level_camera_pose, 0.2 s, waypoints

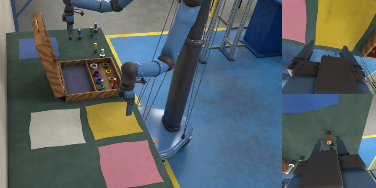R -377 1087 1925, 0 100 0, -34 0 94, 46. L 39 1031 1130, 0 100 0, -35 0 94, 94. Base. Camera 1162, 7 64 77, 99 -11 0
R406772731500600500466500594046 L510758532500600500465500594094 B500500500

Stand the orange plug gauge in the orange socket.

R406776731500600500466500594046
